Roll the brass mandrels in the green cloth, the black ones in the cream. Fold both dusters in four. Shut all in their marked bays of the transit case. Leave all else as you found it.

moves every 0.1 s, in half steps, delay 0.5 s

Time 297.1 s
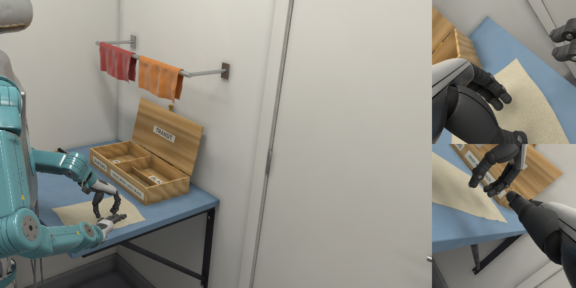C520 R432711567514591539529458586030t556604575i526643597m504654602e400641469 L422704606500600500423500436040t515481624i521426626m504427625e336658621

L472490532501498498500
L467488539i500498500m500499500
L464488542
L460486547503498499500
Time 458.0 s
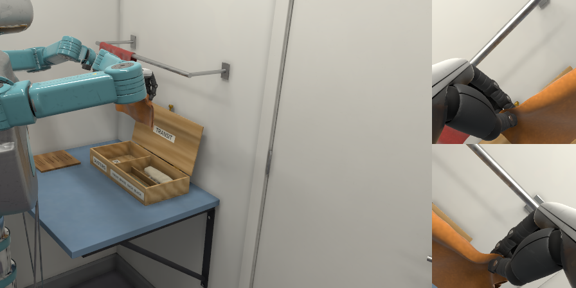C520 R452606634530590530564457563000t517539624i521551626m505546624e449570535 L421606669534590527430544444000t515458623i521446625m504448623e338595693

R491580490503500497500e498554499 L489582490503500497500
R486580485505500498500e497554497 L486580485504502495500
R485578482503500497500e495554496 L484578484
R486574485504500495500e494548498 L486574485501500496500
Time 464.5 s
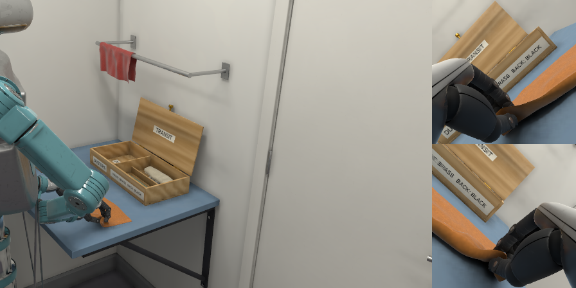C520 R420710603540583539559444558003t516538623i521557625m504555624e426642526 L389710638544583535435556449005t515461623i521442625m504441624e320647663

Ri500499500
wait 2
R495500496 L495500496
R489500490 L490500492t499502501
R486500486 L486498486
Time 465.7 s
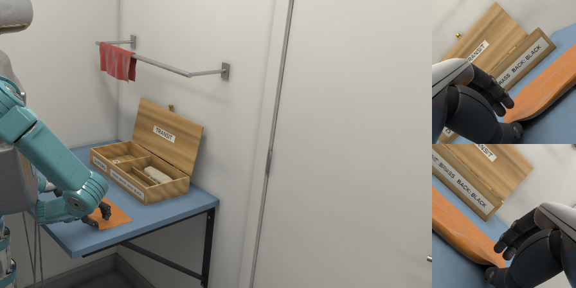C520 R418709601540583539559444558021t515528624i521565625m504565625e426642524 L387710637544583535435556449021t515471624i521435625m504435626e319647662

hold
R500500500
hold
R500498500 L503498499t500502500i500499500m500498500
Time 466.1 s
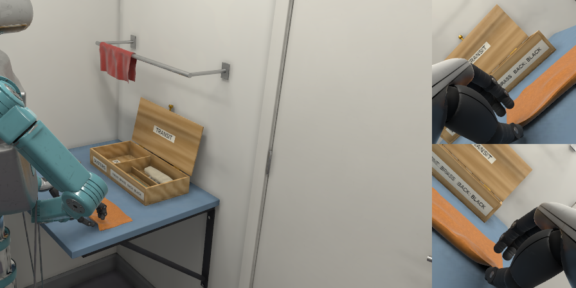C520 R415707599539583539559444558021t515528624i521565625m504565625e426642523 L384707634544583535435556449022t515472625i521435625m504435626e317647662

R502488494499496502500 L503490499497508503500t500507500i500493500m500492500e505488517
R504478489497494501500e517488474 L504480499495514507500t500511500i500489500m500488500e503478533
R507472486497494503500e518488462 L506476502495518509500i500490500
R508470484497492503500e521482463 L506474500495522509500
R510468482497490503500 L509474499494524511500
R512470483497490503500 L513476500493524513500
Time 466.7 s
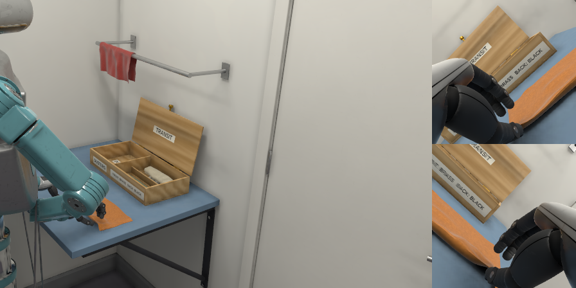C520 R415706598540583539559444558021t515528624i521565625m504565625e426642523 L383706634544583535435556449021t515472625i521435625m504435626e317647662

R515474482496490505500 L513480500493526513500
R517480481494488504500 L513484498493528513500
R521484482494486504500 L517488500496530511500
R523486483494486504500e520468456 L521492501500532513500
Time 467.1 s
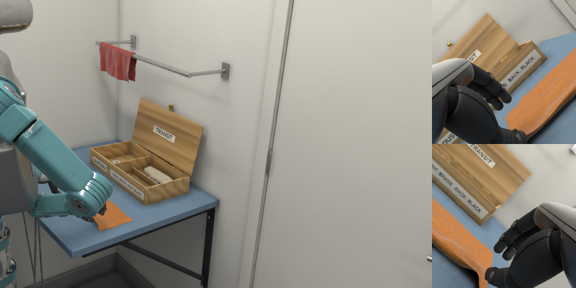C520 R416700595536585539557447562021t515528624i521565625m504565625e431638516 L385702633543587526426550456043t515482625i521424625m504424626e317642670

R525486483492486504500e518466455 L525494500500532513500
R525488483492484504500e519460464 L528494499500534513500
R526490486492484504500e515462463 L530496500500534513500
R528492487492486506500e508468458 L531496502500534513500
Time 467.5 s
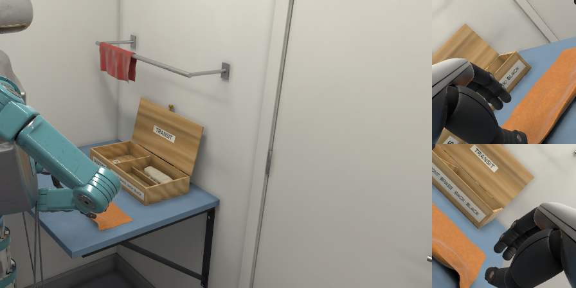C520 R419695591530587539553451569021t515528624i521565625m504565625e437631510 L387697633538591514414541469044t515482625i521423625m504423626e316633678

R528492487494486506500 L534496501500534513500
R528492487494486504500 L534496499499534515500
R527496488495488502500 L533498497499534515500e552460514
R529498491495488502500 L531496496500534513500e557458512
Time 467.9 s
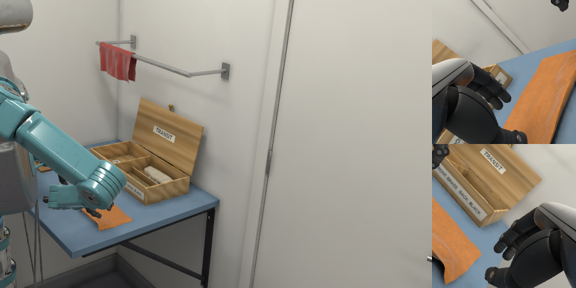C520 R424692588523590537547456577021t515528624i521565625m504565625e441623502 L392696632532595505406532492044t515482625i521423625m504423626e319625684

R526498492495490502500 L529498497502532511500e561458507
R521498495497492503500 L527502495502532511500
R512500496 L527504495505532510500
R505500498497498501500 L525508494505530510500
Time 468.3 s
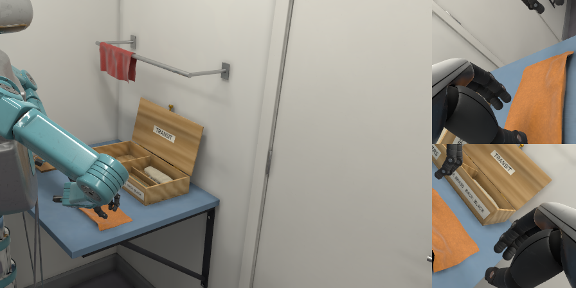C520 R429690585516592535539462584021t515528624i521565625m504565625e443616494 L399696632522597498404522517044t515482625i521423625m504423626e326618688

L524510493505528510500
R499500502500500500500 L522512493506526508500
L520512492506524506500
L517512493504524506500
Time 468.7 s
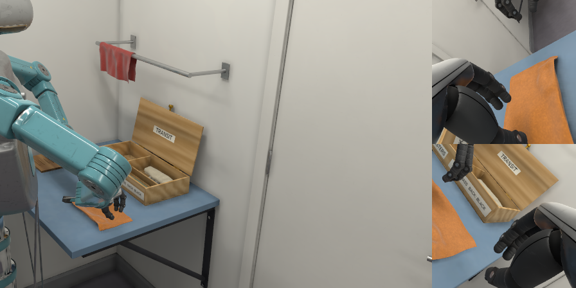C520 R434690583512594533533465588021t515528624i521565625m504565625e445611492 L405695631513599495410514540044t515482625i521423625m504423626e339609689

L517512495504522508500
L515512495504518506500
L510506497503510503500
hold
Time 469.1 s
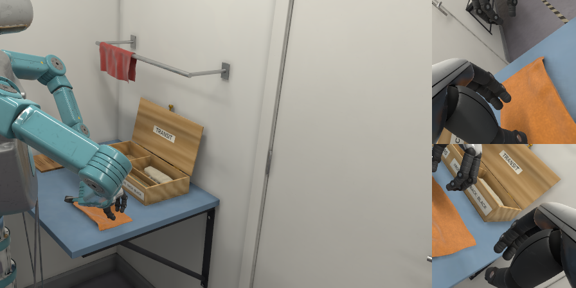C520 R435690583511594532533466588021t515528624i521565625m504565625e445610492 L410698630505600497420506559044t515482625i521423625m504423626e354601686

hold
hold
L497508497t500501500i500499500m500499500
L493518495t500502500i500498500
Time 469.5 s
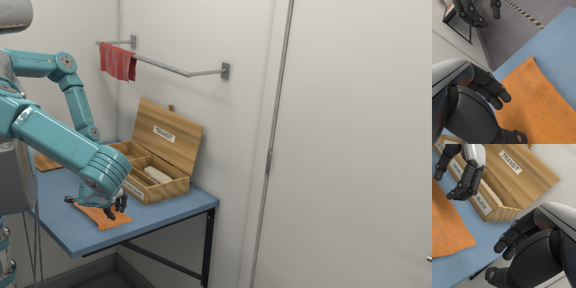C520 R435690583511594532533466588021t515528624i521565625m504565625e445610492 L413700629501600499430501572044t515482625i521423625m504423626e365597679

L493524495
L493526495i500499500m500499500
L495528496
L496528499500502500500
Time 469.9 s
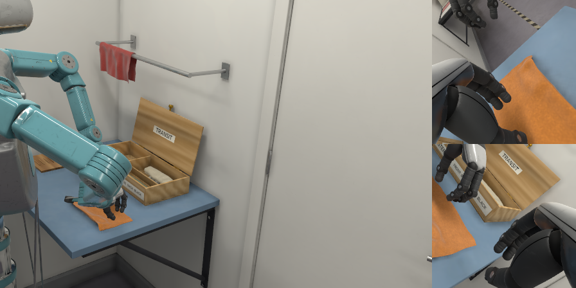C520 R435690583511594532533466588021t515528624i521565625m504565625e445610492 L413700629500600500431500573044t515482625i521423625m504423626e367596678

L498526499
L500520500
L500512500
hold
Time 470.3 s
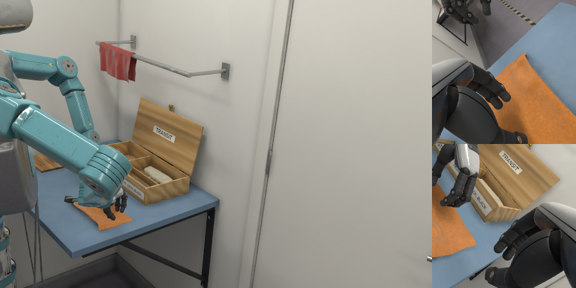C520 R435690583511594532533466588021t515528624i521565625m504565625e445610492 L412705627500600500431500573047t515484625i521422625m504422626e366601678

hold
hold
L500502500
L500504500
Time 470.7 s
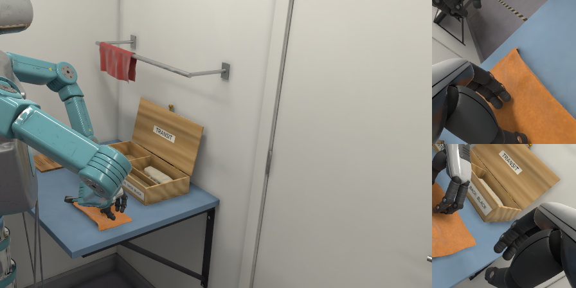C520 R435690583511594532533466588021t515528624i521565625m504565625e445610492 L411711627500600500432500573047t515484625i521422625m504422626e365606677

L500506500
L500506500
L500506500
L500506500t501501499
R500500500
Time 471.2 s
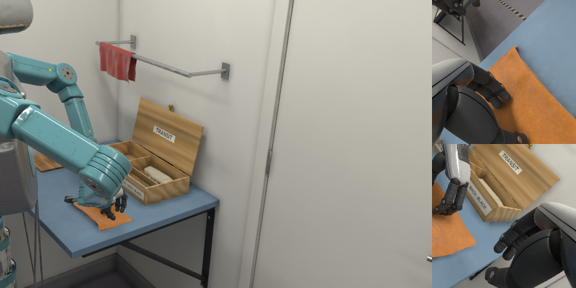C520 R435690583511594532533466588021t515528624i521565625m504565625e445610492 L412711627500600500432500573047t515484625i521422625m504422626e365606677

hold
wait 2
Lt500495500i500505500m500505500
hold
hold
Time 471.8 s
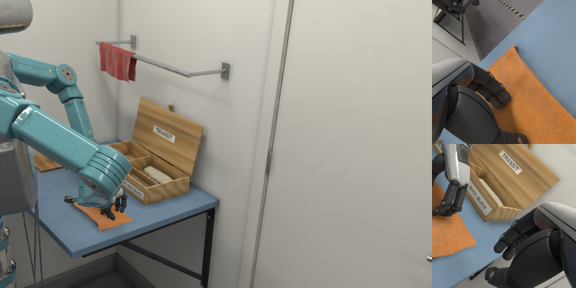C520 R435690583511594532533466588021t515528624i521565625m504565625e445610492 L412712627500600500432500573047t515485624i521422625m504422625e365607676

L497506501t500496500i500505500m500505500
Lt500496500i500505500m500505500
L497508501i500505500
Lt500496500i500505500m500505500
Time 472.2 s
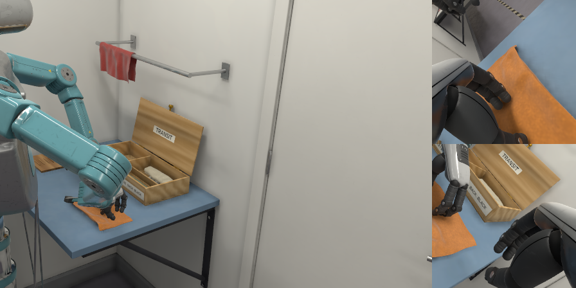C520 R435690583511594532533466588021t515528624i521565625m504565625e445610492 L412712627500600500432501573045t515484624i521424625m504424625e365607676

L497506501t500496500i500505500m500504500
Li500505500m500504500
Lt500496500i500505500m500504500
Lt500496500i500505500m500504500
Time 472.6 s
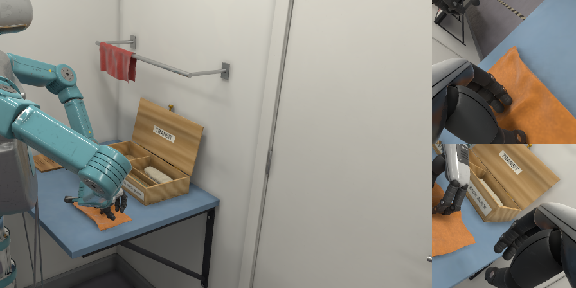C520 R435690583511594532533466588021t515528624i521565625m504565625e445610492 L412712627500600500432500573035t515480624i521429625m504430625e365607676

Lt500496500i500505500m500504500
Lt500495500i500505500m500504500
Lt500495500i500505500m500504500
Lt500495500i500505500m500504500
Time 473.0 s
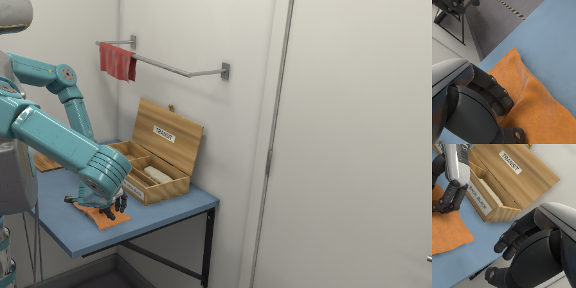C520 R435690583511594532533466588021t515528624i521565625m504565625e445610492 L412712627500600500432500573028t515477624i521434625m504435625e365607676

Lt500495500i500505500m500504500
Lt500494500i500505500m500505500
Lt500494500i500506500m500505500
L497506503t501493500i500506500m500505500
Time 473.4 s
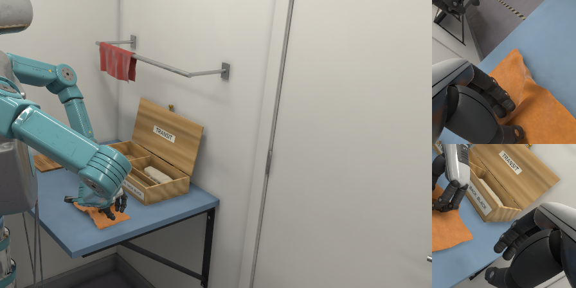C520 R435690583511594532533466588021t515528624i521565625m504565625e445610492 L412712627500600500432500573019t515474624i521440625m504439625e365607676

L497506503t501497499m500505499
Li500501499m500506499
Lm500506499
Lm500506499
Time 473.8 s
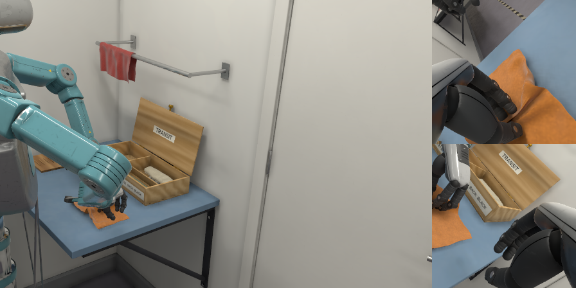C520 R435690583511594532533466588021t515528624i521565625m504565625e445610492 L412712627500600500432500573011t514470625i521444626m504444625e365607676

Lt501490498i499507498m500502499
Lt502476492i498516494m500505496
Lt504464485i498524489m501509494
Lt504463481i498525486m501511493
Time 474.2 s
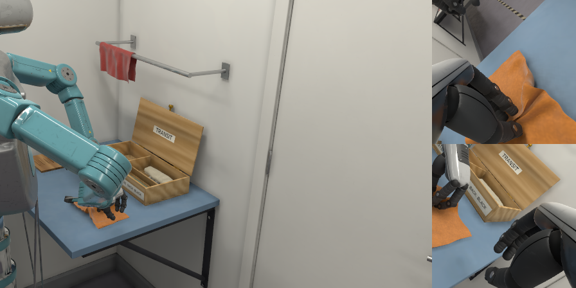C520 R435690583511594532533466588021t515528624i521565625m504565625e445610492 L412712627500600500432500573008t515471625i521447626m504448626e365607676

L499506502i499525486
Lm500512494
Lt504464482i497526486
Lm501512494
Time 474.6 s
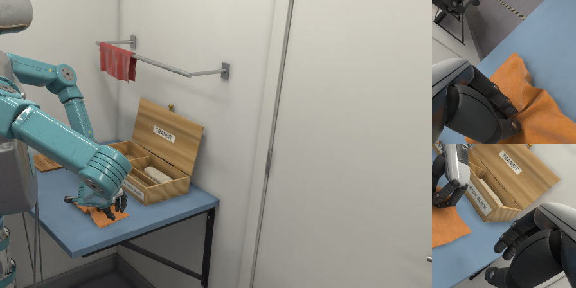C520 R435690583511594532533466588021t515528624i521565625m504565625e445610492 L412712627500600500432500573000t515465624i519450625m504450624e365607676

Li497527486m502512494
Lt504463481i496527485
hold
Lm500512493
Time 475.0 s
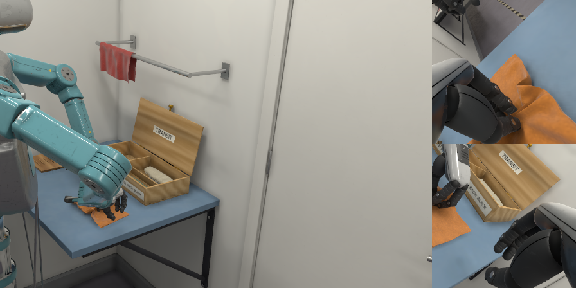C520 R435690583511594532533466588021t515528624i521565625m504565625e445610492 L412712627500600500432500573000t516464624i521450625m503451624e365607676

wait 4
L497506503
hold
hold
hold
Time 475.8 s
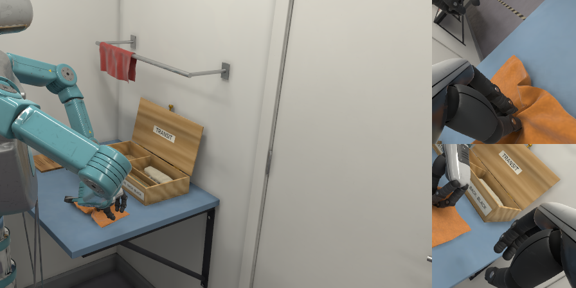C520 R435690583511594532533466588021t515528624i521565625m504565625e445610492 L412712627500600500432500573000t517465624i522451625m505452625e365607676

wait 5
L499496502
L497492501
L497486501
L498480499
L500476500
L500474500
L500472500
L500472500
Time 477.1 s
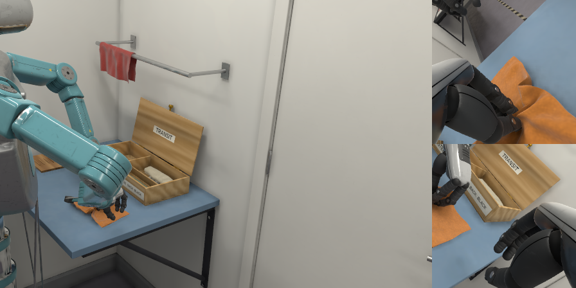C520 R435690583511594532533466588021t515528624i521565625m504565625e445610492 L412711627500600500432500573000t517465624i522451625m505452625e365606677

L500474500
L500474500
L500476500
L502476501
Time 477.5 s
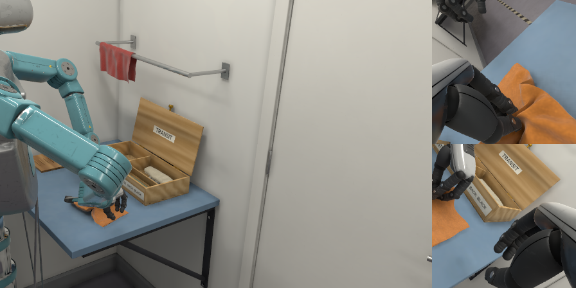C520 R435690583511594532533466588021t515528624i521565625m504565625e445610492 L412706627500600500432500573000t517465624i522451625m505452625e366602678

L500480500
L500484500
L500490500
hold
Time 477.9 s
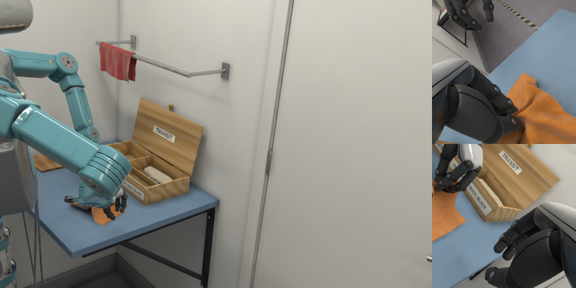C520 R435690583511594532533466588021t515528624i521565625m504565625e445610492 L411700627500600500432500573000t517465624i522451625m505452625e366596679

hold
hold
L500492500
L500482500
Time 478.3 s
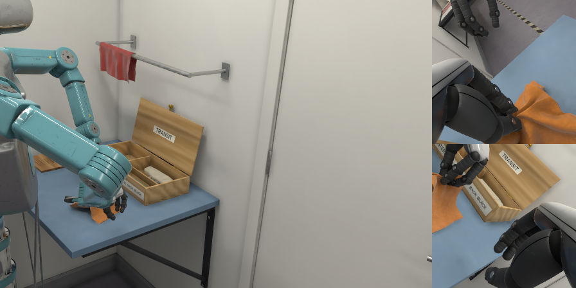C520 R435690583511594532533466588021t515528624i521565625m504565625e445610492 L412696627500600500432500573000t517465624i522451625m505452625e366592680

L500476500
L498474499
L500472500
L500472500
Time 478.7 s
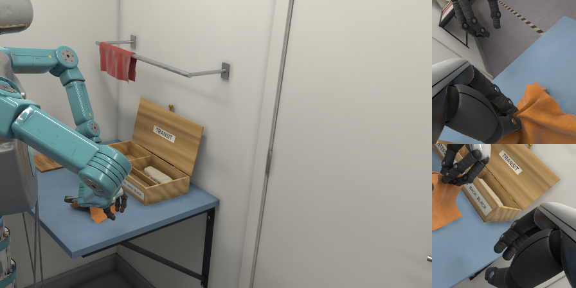C520 R435690583511594532533466588021t515528624i521565625m504565625e445610492 L412695627500600500432500573000t517465624i522451625m505452625e366591680

L500472500
L500472500500496500500
L499470502499488497500
L499468504499482497500
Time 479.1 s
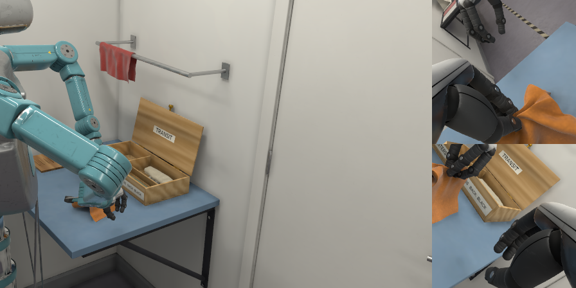C520 R435690583511594532533466588021t515528624i521565625m504565625e445610492 L411690627500600500432500573000t517465624i522451625m505452625e366587680

L497468509499478497500
L498468512497476497500
L497474514497474497500
L497478514497474497500
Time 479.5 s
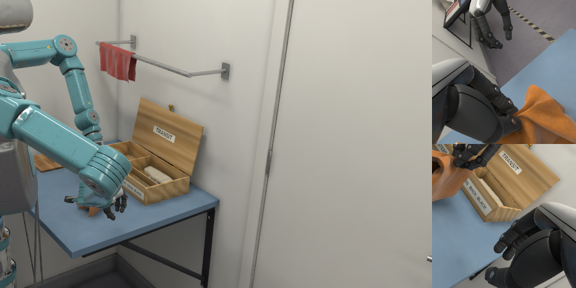C520 R435690583511594532533466588021t515528624i521565625m504565625e445610492 L412683627500600500430500572000t517465624i522451625m505452625e365581680

L495484513499474497500
L495490513499474497500e461526520
L495496513499474496500e459536520
L495498513499474496500e461542516
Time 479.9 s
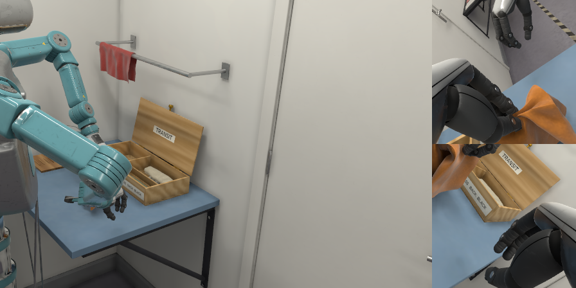C520 R435690583511594532533466588021t515528624i521565625m504565625e445610492 L411676629503600498419503559000t517465624i522451625m505452625e359579685

L495496513499476497500e466534511
L495498513499476497500
L498498512499476496500
L498498512501474496500
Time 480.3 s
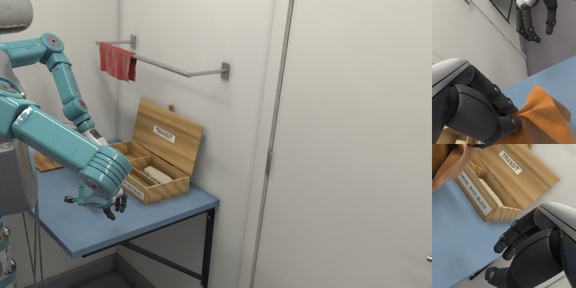C520 R435690583511594532533466588021t515528624i521565625m504565625e445610492 L410673632505600498409506541000t517465624i522451625m505452625e351582689

L495498513501476496500
L495498513499476496500
L496498511499478497500
L496500511499478497500
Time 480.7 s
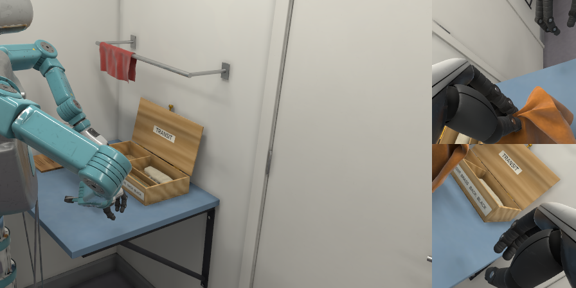C520 R435690583511594532533466588021t515528624i521565625m504565625e445610492 L409673635508600499403508524000t517465624i522451625m505452625e343590692

L497500509501480498500
L497500509501482498500e503506499
L497498509499482496500
L497498509499482497500
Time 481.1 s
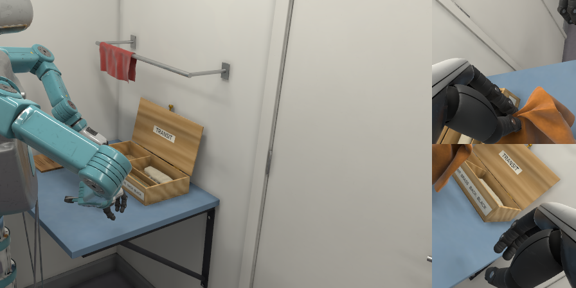C520 R435690583511594532533466588021t515528624i521565625m504565625e445610492 L409672638511599500401511506000t517465624i522451625m505452625e340594692

L497500509501484498500m500513492
L497500508501488498500
hold
L500500500500498500500
